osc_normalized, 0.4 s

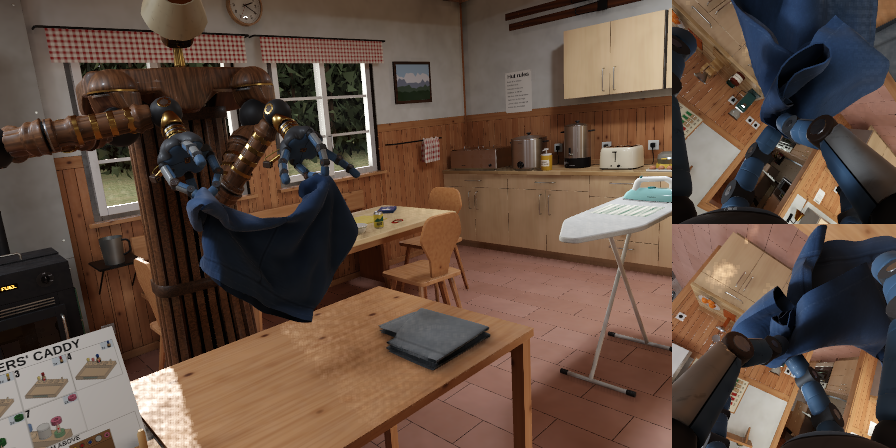R 679 -201 1357, 70 0 -71, 13 98 12, 2, tips 0 -6 177, 115 0 177, -1 16 177, -116 0 177. L 677 132 1353, 76 0 -65, -65 -9 -76, 0, tips 0 2 178, 115 0 177, 1 -17 176, -116 0 177. Base. Camera 1796 -564 1481, -82 53 -20, 56 82 -10

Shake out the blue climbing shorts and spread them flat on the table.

[-0.187, -0.001, -0.209, 0.000, 0.155, -0.001, 1.00, 0.000, 0.000, 0.000, 0.000, 0.000, 0.000, 0.000, 0.000, 0.000, 0.000, 0.000, 0.000, -0.180, 0.024, -0.218, -0.004, 0.155, 0.000, 1.00, 0.000, 0.000, 0.000, 0.000, 0.000, 0.000, 0.000, 0.000, 0.000, 0.000, 0.000, 0.000, 0.000, 0.000, 0.000]
